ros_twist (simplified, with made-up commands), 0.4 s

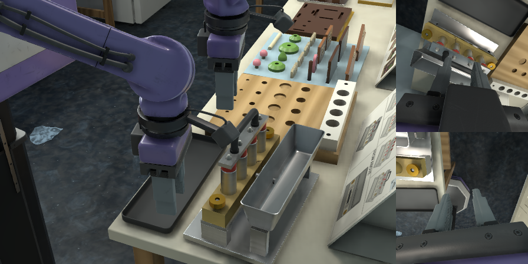R 521 -78 196, -1 1 -100, 36 -93 -1, 37. L 488 135 247, 0 0 -100, -40 92 0, 36. Base. Camera 901 -550 724, -47 68 -57, 83 55 -3

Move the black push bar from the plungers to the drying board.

right_twist: {linear: {x: 0.000, y: 0.000, z: 0.000}, angular: {x: 0.00, y: 0.00, z: 0.00}}
right_gripper: {position: 0.037}
left_twist: {linear: {x: 0.036, y: 0.020, z: -0.016}, angular: {x: 0.01, y: 0.00, z: 1.86}}
left_gripper: {position: 0.036}
cmd_vel: {linear: {x: 0.000, y: 0.000}, angular: {z: 0.000}}
